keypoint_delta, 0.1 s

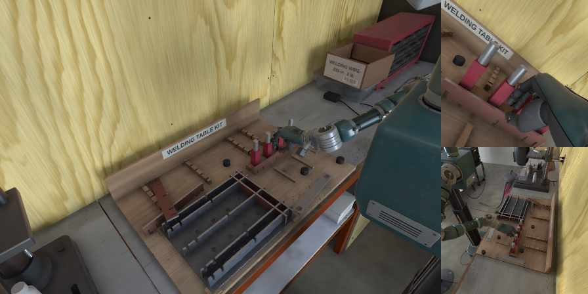R 189 667 825, -28 90 33, -59 -43 68, 11, tips 15 34 125, 23 60 126, 6 60 125, -10 40 66, -21 39 59. Base. Camera 749, -4 62 79, 100 6 0

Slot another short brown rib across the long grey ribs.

R501502508499499501504504495t500500500i501500500m500500500r500500500l500500500
